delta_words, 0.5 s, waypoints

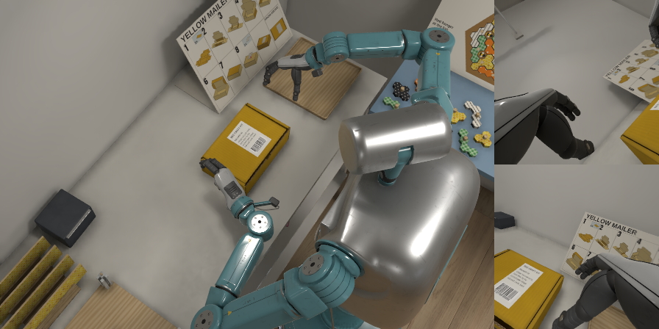R 120 1399 1002, -24 91 -35, -83 0 56, 88, tips 15 -5 125, 21 99 125, 4 98 125. L -78 1395 711, -50 64 58, 42 77 -49, 52, tips 15 -13 124, 21 -80 125, 4 -80 125. Base. Camera 2365, 1 88 47, 100 -1 0

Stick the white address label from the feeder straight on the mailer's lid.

done
